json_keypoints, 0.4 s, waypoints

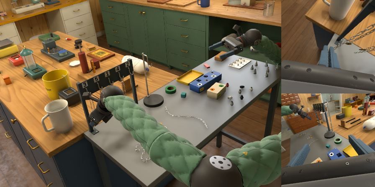R 669 25 206, 46 87 -19, 89 -46 2, 110. L 776 746 123, 61 20 -77, 32 -95 0, 4. Camera -88 1128 799, 68 -51 -52, -66 -74 -12
{"right": {"points": [613.6, -78.9, 228.2, 611.3, 55.4, 204.2, 726.4, -5.0, 207.1]}, "left": {"points": [703.6, 721.6, 215.2, 780.2, 734.6, 123.0, 772.4, 757.8, 123.0]}}

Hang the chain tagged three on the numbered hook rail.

{"right": {"points": [613.2, -79.0, 228.4, 611.0, 55.4, 204.4, 726.0, -5.1, 207.5]}, "left": {"points": [722.4, 708.8, 200.0, 803.3, 708.5, 107.7, 787.5, 756.5, 107.6]}}
